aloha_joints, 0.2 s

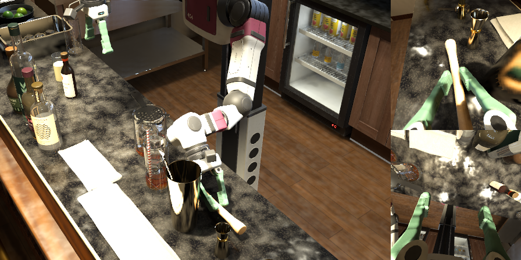R joints 109 0 13 -156 114 -152, 519 54 288, 0 0 -100, 0 -100 0, 100. L joints 29 34 68 -15 -88 -93, 482 582 39, 10 74 -66, 99 0 14, 16. Torso joints 928. Camera 1030 1240 904, -47 -65 -59, -81 59 0
[0.499, 0.591, 1.186, -0.267, -1.528, -1.625, 0.16, 1.897, 0.005, 0.233, -2.721, 1.994, -2.660, 1.00, 0.928]

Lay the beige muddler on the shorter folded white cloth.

[0.459, 0.648, 1.385, -0.241, -1.629, -1.655, 0.00, 1.876, 0.004, 0.282, -2.723, 2.019, -2.647, 1.00, 0.928]
